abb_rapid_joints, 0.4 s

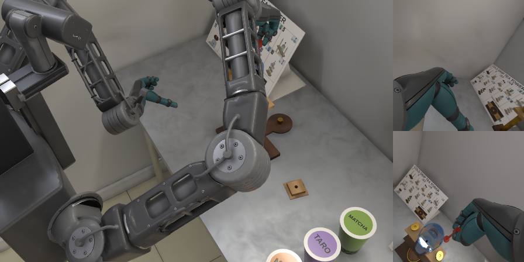R joints 118 29 -91 76 -96 83 -133, 642 -126 1267, 0 0 -100, 100 0 0, 6, tips 15 34 124, 23 55 126, 5 56 125, -10 43 56. L joints 129 11 -124 131 67 -98 -148, 467 83 1068, 80 -16 -58, -20 -98 0, 96, tips 15 13 123, 21 -105 124, 4 -107 126, -12 -107 122. Torso joints 330. Base. Camera -23 -696 2010, 38 50 -78, 73 -68 -8
T_ROB_R: MoveAbsJ [118.2,28.8,-91.0,75.8,-96.0,82.9,-132.6], vmax, fine, tool0;
T_ROB_R: g_MoveTo 5.9;
T_ROB_R: Set_thumb [15.1,34.5,124.0];
T_ROB_R: Set_index [22.9,54.9,125.7];
T_ROB_R: Set_middle [5.3,56.0,125.1];
T_ROB_R: Set_ring [-10.1,42.9,55.9];
T_ROB_L: MoveAbsJ [129.1,10.9,-124.4,130.7,67.3,-97.9,-147.9], vmax, fine, tool0;
T_ROB_L: g_MoveTo 96.0;
T_ROB_L: Set_thumb [14.9,12.7,122.8];
T_ROB_L: Set_index [21.2,-105.3,124.1];
T_ROB_L: Set_middle [3.6,-106.6,125.6];
T_ROB_L: Set_ring [-12.4,-106.9,122.1];
Set_torso [329.7];
Set_base [0.0,0.0,0.0];

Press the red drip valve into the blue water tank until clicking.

T_ROB_R: MoveAbsJ [116.0,25.3,-92.7,76.6,-98.0,80.3,-127.8], vmax, fine, tool0;
T_ROB_R: g_MoveTo 0.0;
T_ROB_R: Set_thumb [19.0,57.0,115.0];
T_ROB_R: Set_index [20.2,40.5,119.6];
T_ROB_R: Set_middle [5.2,45.7,119.9];
T_ROB_R: Set_ring [-10.0,42.5,56.2];
T_ROB_L: MoveAbsJ [129.2,11.0,-124.3,130.8,67.3,-97.8,-148.0], vmax, fine, tool0;
T_ROB_L: Set_thumb [14.7,13.2,122.7];
T_ROB_L: Set_ring [-12.3,-106.9,122.1];
Set_torso [328.8];
Set_base [0.0,0.1,0.0];
